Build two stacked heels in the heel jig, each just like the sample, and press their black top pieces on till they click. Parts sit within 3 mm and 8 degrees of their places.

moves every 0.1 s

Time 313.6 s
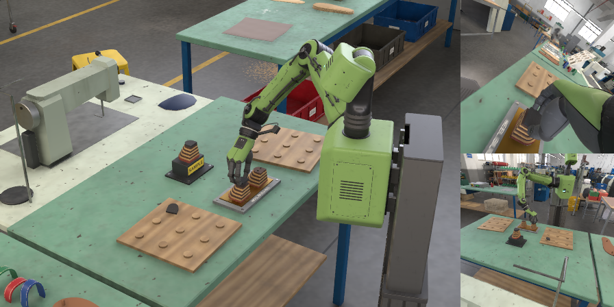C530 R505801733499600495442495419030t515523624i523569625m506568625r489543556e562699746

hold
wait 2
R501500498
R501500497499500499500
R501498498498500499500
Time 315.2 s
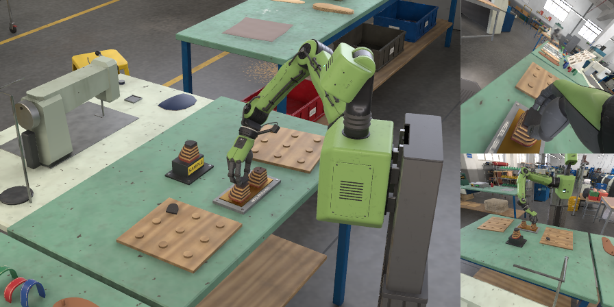C530 R505800732500600494442495419030t515523624i523569625m506568625r489543556e562699746

R500500499
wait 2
R500501500
R501502500501500500500
R501503500
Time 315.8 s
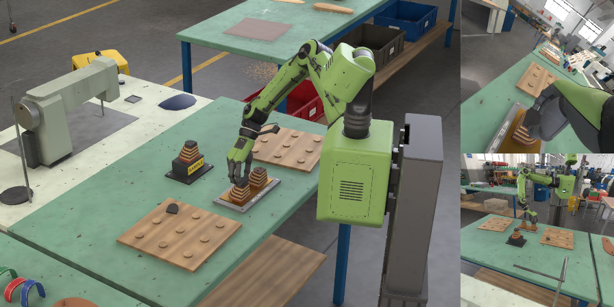C530 R505801732500600494442495419030t515523624i523569625m506568625r489543556e562699746

R500503499501500501500
R500503499502500501500
R500503500
hold
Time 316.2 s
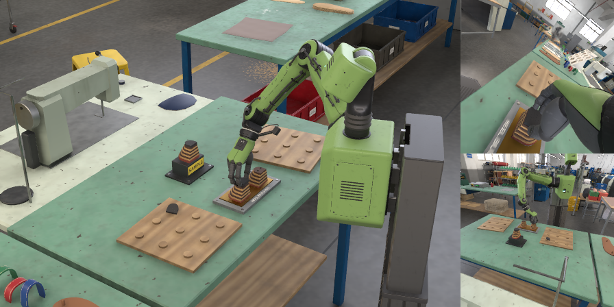C530 R505802732499600496442496419030t515523624i523569625m506568625r489543556e562699746

hold
R500499500499500500500
R500497501498500499500
R500495501497500499500
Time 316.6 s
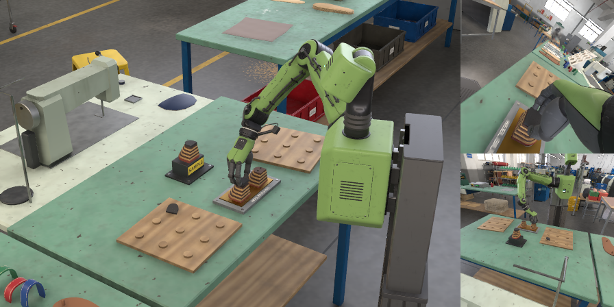C530 R505801732500600494442495419030t515523624i523569625m506568625r489543556e562699746

R500494500
R500496499499500500500
R501499500
hold
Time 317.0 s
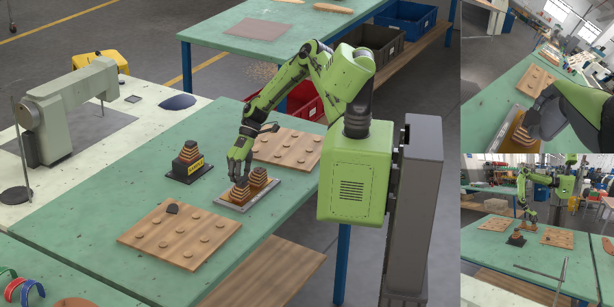C530 R505800732500600493442494419030t515523624i523569625m506568625r489543556e562699746

R500501500
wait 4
R501500499
hold
R501501499
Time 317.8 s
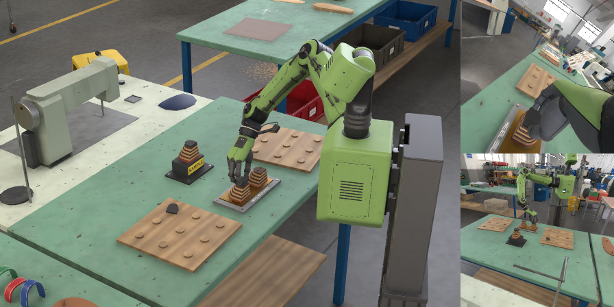C530 R505800732500600493442494419030t515523624i523569625m506568625r489543556e562699746

R501501499
hold
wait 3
R500501499
R501502499
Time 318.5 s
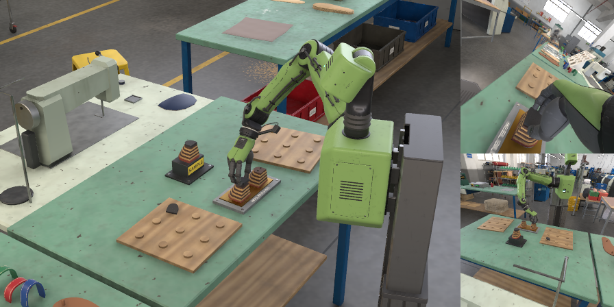C530 R506800732500600493442494419030t515523624i523569625m506568625r489543556e563700746

R501502499501500500500
R500502499
R500502499501500500500
R500503500501500501500
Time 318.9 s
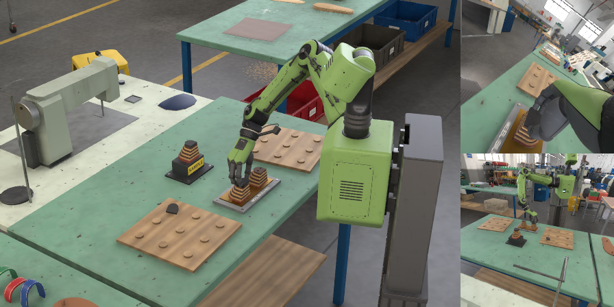C530 R506801732500600494442495419030t515523624i523569625m506568625r489543556e562700746

hold
hold
R500499500499500499500
R500497501498500499500
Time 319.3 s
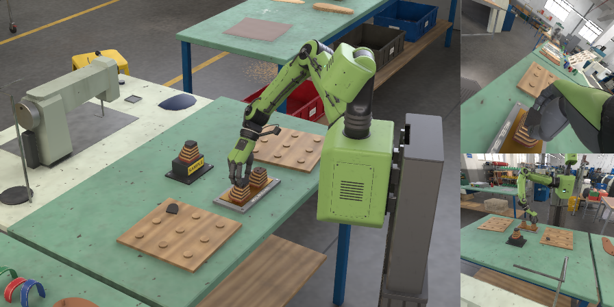C530 R506801732500600494442495419030t515523624i523569625m506567625r489543556e562700746

R500495501498500499500
R500494500498500500500
hold
hold
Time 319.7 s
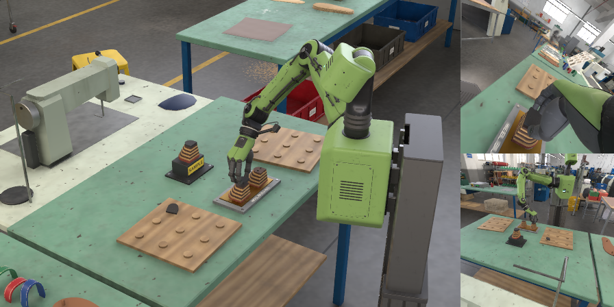C530 R506800732500600491442493419030t515523624i523569625m506568625r489543556e563700746

hold
hold
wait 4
R499501499501500500500
R498502499502500500500
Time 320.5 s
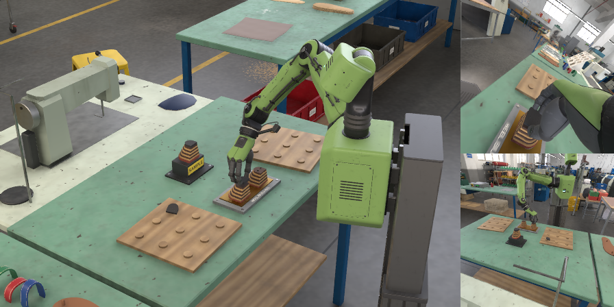C530 R505800732500600492442493419030t515523624i523569625m506568625r489543556e563700746

R498502499502500500500
hold
hold
hold
hold
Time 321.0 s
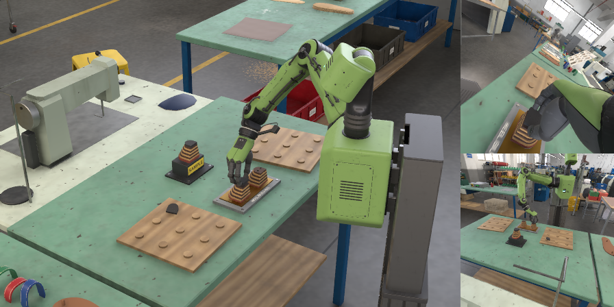C530 R505800732500600494442495419030t515523624i523569625m506568625r489543556e562699745

R499501500501500500500
R499502500502500501500
R499503499
R500503499501501500500i500494499m500492497
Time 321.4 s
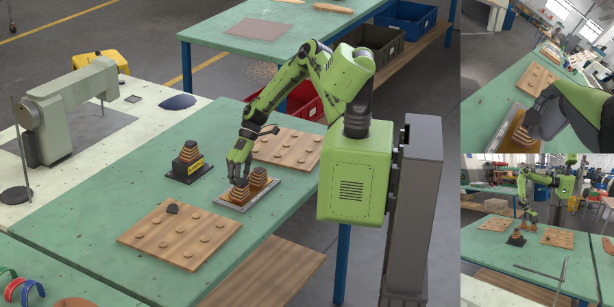C530 R505801732499600496442496419030t515523624i523569625m506568625r489543556e562699745

R500503499501500500500
R500502499501500500500
R500501500501500500500
hold
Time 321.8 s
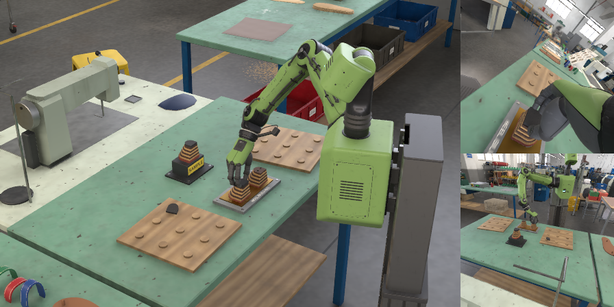C530 R505802732499600497442497419030t515523624i524569625m506567625r489543556e561699745

hold
Rt501519495i499492498m499491496
R500501499t502530490i498486496m499485494r501500501
R500502499501500500500t504537486i497482495m499482492
R500503499502500501500t504537485
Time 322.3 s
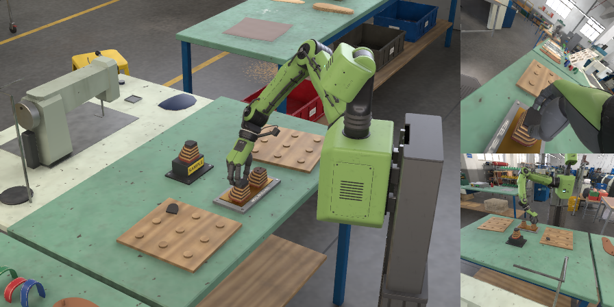C530 R505802732499600498441498419028t515524624i524568625m505566625r490543557e561699745

R500505499502500501500t504538485i497482495r500500499
R501506499502500500500
R501508499502500500500
R501509499502500500500
